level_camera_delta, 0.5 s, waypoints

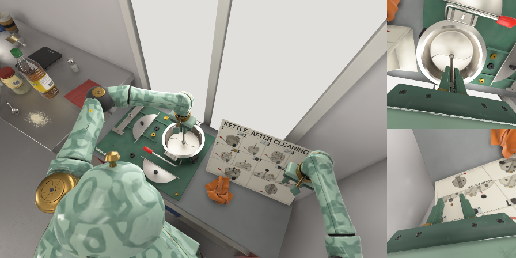R 412 790 238, 2 100 1, -87 1 49, 38. L -28 807 493, 0 100 0, -87 0 50, 8. Base. Camera 966, 2 85 53, 100 -2 0

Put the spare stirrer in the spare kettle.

R500500500 L500515497500500500492 B500500500
